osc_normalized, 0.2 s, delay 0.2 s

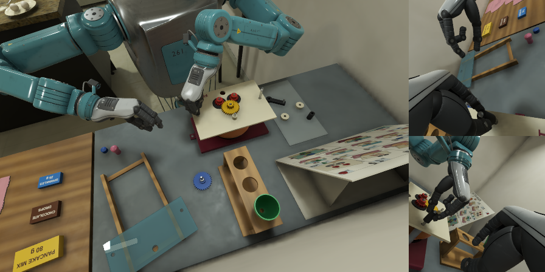R 425 -252 201, 32 38 -87, 56 66 50, 15, tips 15 26 124, 15 68 125, 7 44 74. L 413 -114 163, 0 2 -100, -50 87 1, 6, tips 16 -31 124, 17 -58 126, 7 -45 63. Base. Camera 741 -244 603, -46 20 -87, 52 85 -8

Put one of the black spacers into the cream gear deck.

[0.000, 0.000, 0.000, 0.000, 0.000, 0.000, 0.70, 0.000, 0.000, 0.000, 0.000, 0.000, 0.000, 0.000, 0.000, 0.000, -0.001, 0.000, -0.006, 0.000, 0.000, 0.000, 1.00, 0.000, 0.000, 0.000, 0.000, 0.000, 0.000, 0.000, 0.000, 0.000, 0.000, 0.000, 0.000]
